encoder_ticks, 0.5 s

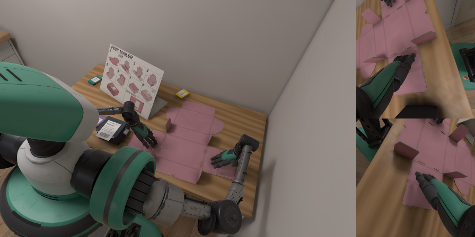R joints 19 56 -13 79 68 -88 -78, 413 -484 34, -10 -42 -90, 23 87 -43, 32, tips 56 103 74, 26 144 97, 4 158 95, -17 145 97, -40 124 84. L joints 50 25 -71 100 53 -84 -1, 374 17 34, -15 41 -90, -34 83 44, 31, tips 55 -104 75, 27 -143 97, 4 -156 95, -17 -145 97, -40 -125 83. Torso joints 357. Base. Camera -160 -376 937, 64 20 -74, 37 -93 6
2267,2685,1901,2943,2821,1049,1163,32,56,103,74,26,144,97,4,158,95,-17,145,97,-40,124,84,2617,2337,1245,3191,2649,1091,2035,31,55,-104,75,27,-143,97,4,-156,95,-17,-145,97,-40,-125,83,357,0,0,2048

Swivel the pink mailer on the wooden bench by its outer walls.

2314,2682,1869,2875,2805,1036,1057,17,56,104,74,26,144,97,6,145,110,-17,144,98,-40,125,84,2592,2293,1217,3234,2600,1041,2169,30,55,-104,74,27,-144,97,13,-155,98,-17,-145,98,-40,-125,84,356,0,0,2048
